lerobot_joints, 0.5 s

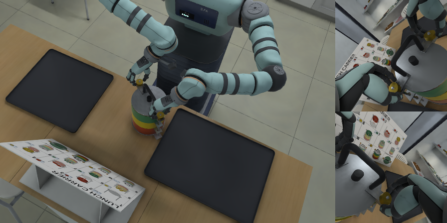R joints 127 44 -95 108 -138 119 -90, 522 -74 183, 0 0 -100, 73 -69 0, 27, tips 13 19 104, 20 59 105, 5 59 105. L joints 97 52 -62 90 106 -73 31, 618 57 185, 0 0 -100, -65 76 0, 25, tips 14 -20 105, 21 -58 105, 5 -59 105. Torso joints 137. Base. Camera 1118 222 1125, -48 -13 -87, -40 91 8
{"right_j1.pos": 127.1, "right_j2.pos": 44.4, "right_j3.pos": -94.7, "right_j4.pos": 108.2, "right_j5.pos": -137.6, "right_j6.pos": 119.2, "right_j7.pos": -90.0, "right_grip.pos": 34, "right_thumb_x.pos": 12.7, "right_thumb_y.pos": 19.4, "right_thumb_z.pos": 104.1, "right_index_x.pos": 20.4, "right_index_y.pos": 59.5, "right_index_z.pos": 105.4, "right_middle_x.pos": 5.1, "right_middle_y.pos": 58.6, "right_middle_z.pos": 105.4, "left_j1.pos": 97.4, "left_j2.pos": 52.3, "left_j3.pos": -62.4, "left_j4.pos": 89.8, "left_j5.pos": 105.6, "left_j6.pos": -73.3, "left_j7.pos": 31.3, "left_grip.pos": 32, "left_thumb_x.pos": 13.9, "left_thumb_y.pos": -20.2, "left_thumb_z.pos": 104.6, "left_index_x.pos": 20.7, "left_index_y.pos": -57.7, "left_index_z.pos": 105.0, "left_middle_x.pos": 4.5, "left_middle_y.pos": -59.0, "left_middle_z.pos": 105.4, "t1.pos": 136.5, "forward.pos": 0.0, "left.pos": 0.0, "turn_left.pos": 0.0}

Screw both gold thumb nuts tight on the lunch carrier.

{"right_j1.pos": 125.7, "right_j2.pos": 47.6, "right_j3.pos": -93.0, "right_j4.pos": 112.1, "right_j5.pos": -139.5, "right_j6.pos": 114.1, "right_j7.pos": -95.3, "right_grip.pos": 34, "right_thumb_x.pos": 12.9, "right_thumb_y.pos": 19.3, "right_thumb_z.pos": 104.1, "right_index_x.pos": 20.4, "right_index_y.pos": 59.4, "right_index_z.pos": 105.4, "right_middle_x.pos": 5.2, "right_middle_y.pos": 58.6, "right_middle_z.pos": 105.4, "left_j1.pos": 98.9, "left_j2.pos": 52.7, "left_j3.pos": -64.2, "left_j4.pos": 91.4, "left_j5.pos": 102.1, "left_j6.pos": -73.6, "left_j7.pos": 40.1, "left_grip.pos": 33, "left_thumb_x.pos": 13.2, "left_thumb_y.pos": -19.7, "left_thumb_z.pos": 104.6, "left_index_x.pos": 20.2, "left_index_y.pos": -58.6, "left_index_z.pos": 105.0, "left_middle_x.pos": 5.0, "left_middle_y.pos": -58.7, "left_middle_z.pos": 105.4, "t1.pos": 135.5, "forward.pos": 0.1, "left.pos": 0.0, "turn_left.pos": 0.0}
